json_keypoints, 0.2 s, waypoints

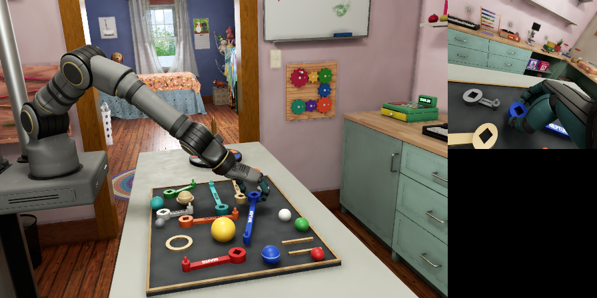R 597 -234 48, 23 35 -91, 84 -54 1, 27, tips 13 19 104, 18 59 105, 3 59 106. Base. Camera 403 -1028 421, 14 95 -29, 99 -17 -5
{"arm": {"points": [569.1, -276.5, 156.9, 577.4, -221.8, 47.9, 616.7, -247.0, 48.2], "thumb": [13.2, 19.5, 104.2], "index": [17.7, 58.8, 105.4], "middle": [2.6, 58.7, 105.5]}, "base": [0.0, 0.0, 0.000]}

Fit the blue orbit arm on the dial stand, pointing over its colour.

{"arm": {"points": [571.8, -212.3, 192.8, 576.0, -159.8, 83.8, 605.5, -171.8, 83.8], "thumb": [14.8, 40.2, 97.8], "index": [17.0, 43.7, 101.2], "middle": [3.2, 50.9, 103.2]}, "base": [-0.2, 0.1, 0.000]}
